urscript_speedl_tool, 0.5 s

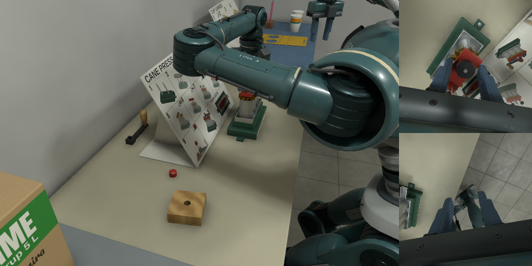R 425 319 1108, -1 100 0, 97 1 25, 41. L 145 407 889, 0 100 -1, -100 0 -7, 41. Base. Camera 570, -1 55 84, 100 2 0

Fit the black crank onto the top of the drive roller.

speedl(in_tool([0.000, 0.000, 0.000, 0.00, 0.00, 0.00]), a=5) # right
rq_move(161) # right
speedl(in_tool([0.060, 0.039, -0.040, 0.06, 0.04, -0.42]), a=5) # left
rq_move(152) # left
set_base([0.000, 0.000, 0.000])
